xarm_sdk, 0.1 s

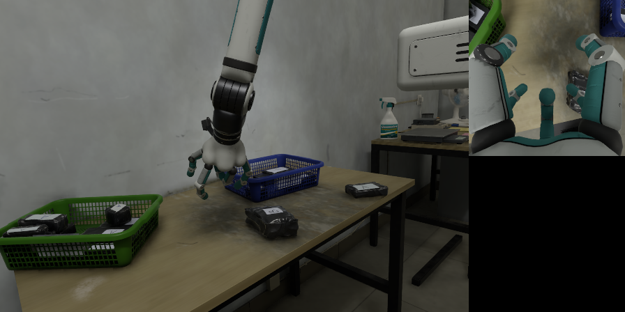R 574 221 140, 50 -15 -86, -80 -47 -38, 83, tips 0 -81 146, 76 -25 146, 28 38 147, 13 -17 93, -45 -14 147. Camera -12 642 356, 76 -62 -20, -64 -76 -7
arm.set_servo_cartesian([574.2, 221.2, 140.3, -156.0, -20.4, -68.5])
arm.set_gripper_position(448)
arm.move_thumb(0.0, -81.2, 146.3)
arm.move_index(75.6, -24.7, 146.5)
arm.move_middle(27.5, 38.0, 146.8)
arm.move_ring(12.6, -16.8, 93.1)
arm.move_little(-44.8, -14.4, 146.9)

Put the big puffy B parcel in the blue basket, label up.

arm.set_servo_cartesian([532.6, 187.2, 139.5, -155.3, -21.6, -73.5])
arm.set_gripper_position(450)
arm.move_thumb(0.0, -80.6, 146.6)
arm.move_index(76.1, -25.0, 146.4)
arm.move_middle(27.4, 37.9, 146.8)
arm.move_ring(12.7, -16.8, 93.5)
arm.move_little(-44.8, -14.3, 146.9)
